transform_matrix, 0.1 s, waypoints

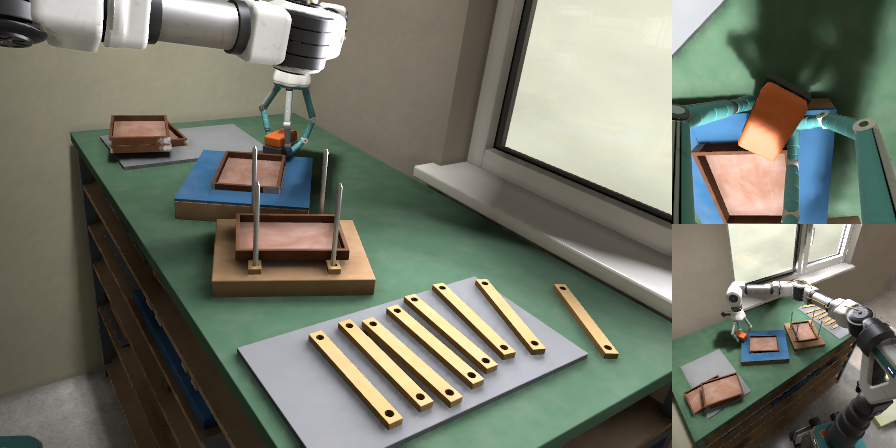R 522 -579 859, -5 6 -100, -66 -75 -1, 36, tips 0 -41 198, 4 16 194, -5 16 194. Base. Camera -722 -491 1290, 88 -16 -44, -14 -99 8
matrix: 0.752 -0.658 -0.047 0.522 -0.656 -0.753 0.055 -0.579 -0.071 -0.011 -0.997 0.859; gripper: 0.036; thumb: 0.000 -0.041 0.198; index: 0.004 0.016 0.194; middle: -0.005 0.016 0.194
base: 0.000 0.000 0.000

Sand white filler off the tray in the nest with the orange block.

matrix: 0.752 -0.658 -0.047 0.523 -0.655 -0.753 0.058 -0.591 -0.073 -0.013 -0.997 0.860; gripper: 0.021; thumb: 0.000 -0.005 0.190; index: -0.007 -0.003 0.187; middle: 0.002 -0.010 0.187
base: 0.000 0.000 -0.001
